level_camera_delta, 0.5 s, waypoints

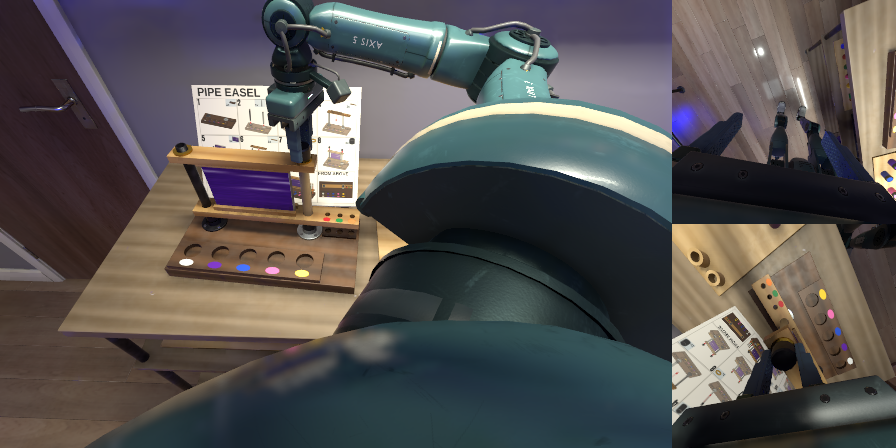R -64 323 476, -1 100 1, -39 0 -92, 31. L -388 250 -33, 0 100 0, 56 0 83, 110. Base. Head -56 48. Camera 587, 0 74 67, 100 0 0

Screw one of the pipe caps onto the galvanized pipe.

R500501500499626500469 L500500500 B500500500
